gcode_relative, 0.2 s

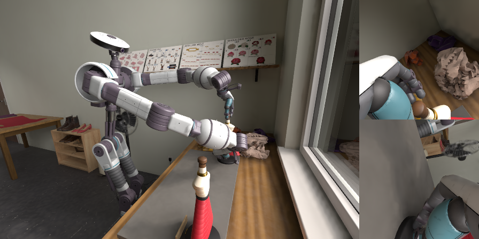R 763 -92 853, 22 63 -74, -94 34 1, 0, tips 19 49 152, 26 65 155, 9 55 85. L 794 -54 1133, 0 -2 -100, -33 -94 2, 41, tips 21 -27 153, 33 -88 154, 9 -88 154. Base. Camera 639 -1113 1378, -14 96 -25, 99 14 -4

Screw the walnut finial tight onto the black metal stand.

T2 G91 G1 X-0.2 Y-0.7 Z1.2 A0.0 B-0.4 C17.5 S41.1
